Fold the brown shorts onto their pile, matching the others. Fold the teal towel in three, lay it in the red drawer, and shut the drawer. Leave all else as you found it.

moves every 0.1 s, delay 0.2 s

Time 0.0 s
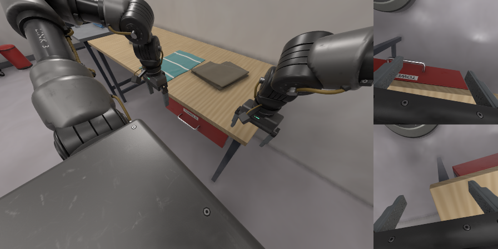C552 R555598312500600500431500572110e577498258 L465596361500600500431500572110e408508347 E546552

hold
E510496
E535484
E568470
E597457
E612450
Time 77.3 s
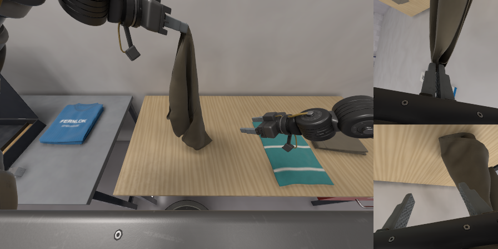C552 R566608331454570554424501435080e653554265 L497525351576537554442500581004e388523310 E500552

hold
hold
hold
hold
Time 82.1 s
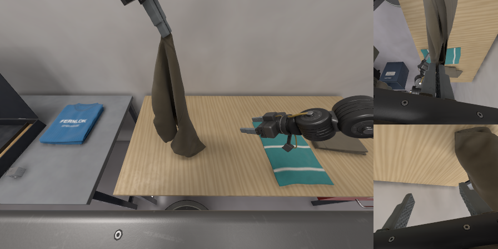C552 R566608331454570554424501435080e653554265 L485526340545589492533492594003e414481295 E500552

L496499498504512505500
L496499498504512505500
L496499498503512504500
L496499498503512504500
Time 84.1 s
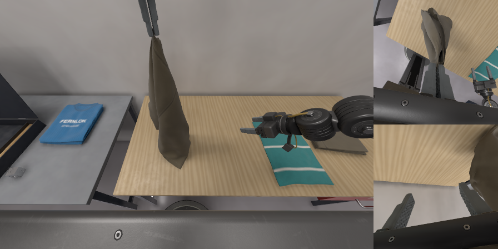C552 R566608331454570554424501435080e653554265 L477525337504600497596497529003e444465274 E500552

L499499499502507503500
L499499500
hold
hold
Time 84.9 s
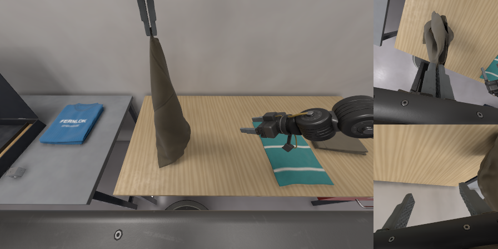C552 R566608331454570554424501435080e653554265 L477525337499600500598501518003e446465273 E500552

hold
hold
hold
hold
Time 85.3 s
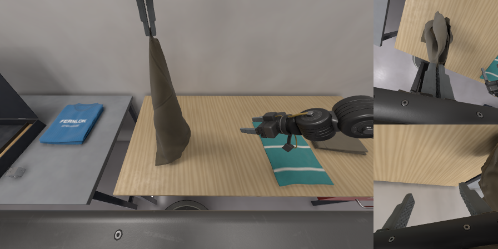C552 R566608331454570554424501435080e653554265 L476525337499600500598501518003e446465273 E500552

hold
hold
hold
hold
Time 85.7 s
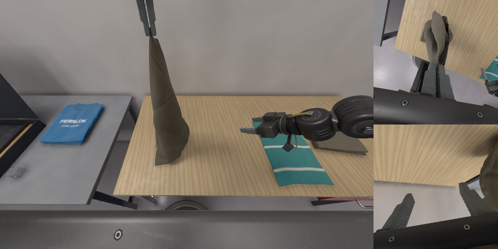C552 R566608331454570554424501435080e653554265 L476525337499600500598501518003e446465273 E500552

hold
hold
hold
hold
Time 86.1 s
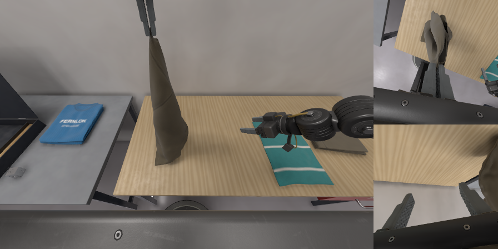C552 R566608331454570554424501435080e653554265 L476525337499600500598501518003e446465273 E500552

hold
hold
hold
hold
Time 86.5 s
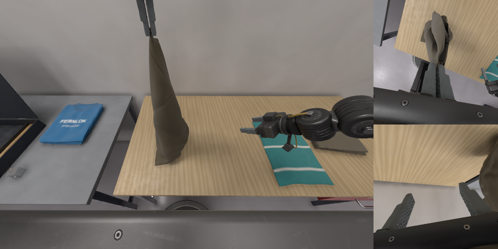C552 R566608331454570554424501435080e653554265 L476525337499600500598501518003e446465273 E500552

hold
hold
hold
hold
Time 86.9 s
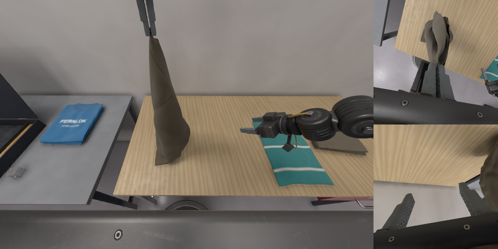C552 R566608331454570554424501435080e653554265 L476525337499600500598501518003e446465273 E500552

L500499499501507500500
L500499499501513500500e498500501
L500498499500515500500
L500499500499515500500
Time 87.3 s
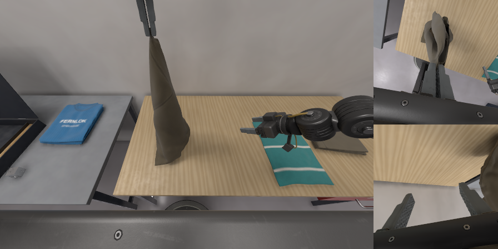C552 R566608331454570554424501435080e653554265 L476525337499600501600501509003e445465273 E500552

L500500500500515500500e500502503
L500499500500516500500
L500499499500516500500
L500499499500515500500e499501502
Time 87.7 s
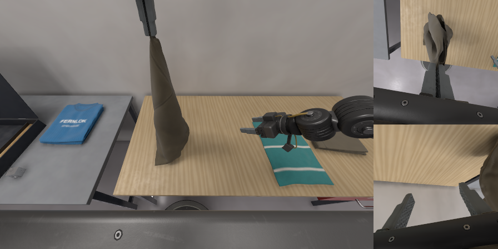C552 R566608331454570554424500435080e653554265 L476525337500600500599500486003e445465274 E500552

L500499499500515499500
L500499500500515500500
L500499500500515500500e501501500
L500499499500515500500
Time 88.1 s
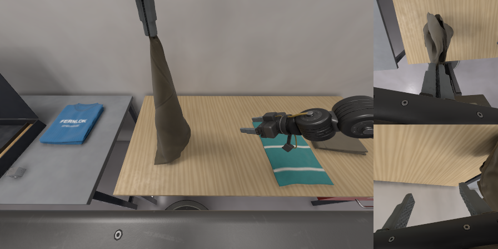C552 R566608331454570554424501435080e653554265 L476525337500600500593500464003e445465274 E500552

L500499499500515500500
L500499499501515500500
L499499499501515500500e499500501
L499499500500515500500
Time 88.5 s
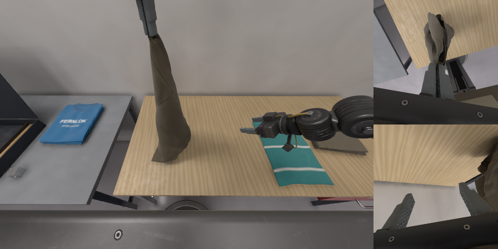C552 R566608331454570554424500435080e652554265 L476525337500600500583500444003e445465273 E500552

L500499500500515500500
L501499500500515500500
L500499499500515500500e499500501
L500499499500516500500
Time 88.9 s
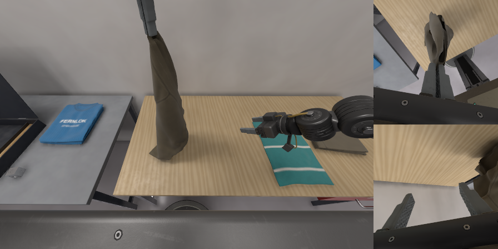C552 R566608331454570554424500435080e653554265 L476525337500600500568500426003e445465273 E500552

L499499500500516500500e499501502
R500500500 L499499500500515500500
L500499500500515500500
L501499499500515500500e500501500
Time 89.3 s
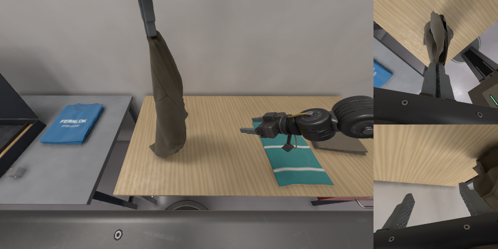C552 R566608331454570555424501435080e653554265 L476525337500600500549500413003e445465274 E500552

L500499498500515500500
L500499499500515500500
L500499500500515500500
L500499500500514499500e499501502
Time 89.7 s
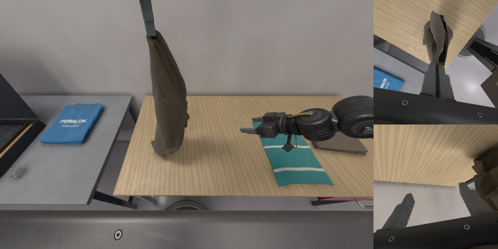C552 R566608331454570554424500435080e653554265 L476525337500600500527500404003e445465274 E500552

L500499499500509499500
hold
hold
hold
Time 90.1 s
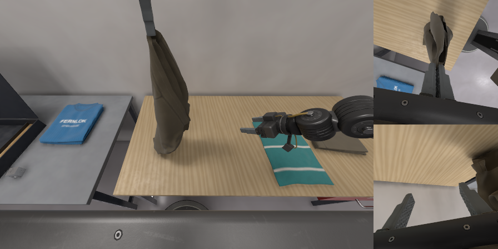C552 R566608331454570554424501435080e653554265 L476525337501600500514500401003e444465274 E500552

hold
hold
hold
hold
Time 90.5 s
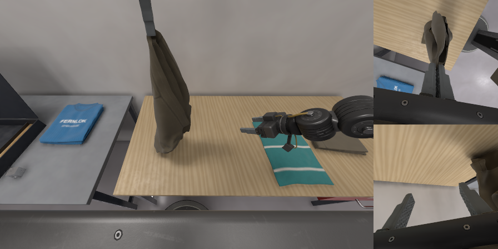C552 R566608331454570555424501435080e653554265 L476525337501600500514500401003e444465274 E500552

hold
hold
hold
hold
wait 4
